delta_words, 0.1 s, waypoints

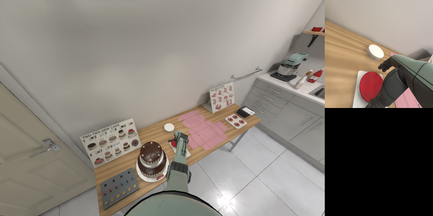R 135 982 619, 0 100 0, 2 0 100, 115, tips 20 -13 147, 31 123 150, 8 126 150, -13 48 79. Base. Head 13 42. Camera 1816, 0 67 74, 100 0 0

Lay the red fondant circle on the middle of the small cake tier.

R right 1 down 24t500500500i500502500m500500500r500500499 B501500500 E496501
